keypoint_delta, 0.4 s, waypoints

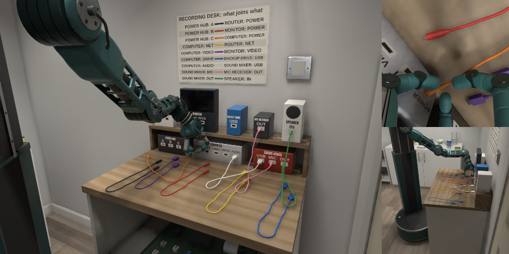R 6 391 1015, 9 99 15, -100 9 1, 21, tips 0 -18 136, 17 10 137, -16 9 137. Base. Camera 430, -1 26 97, 100 2 0

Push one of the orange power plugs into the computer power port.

R495491489503499501494500501t500500500i500500501m500500500 B500500500
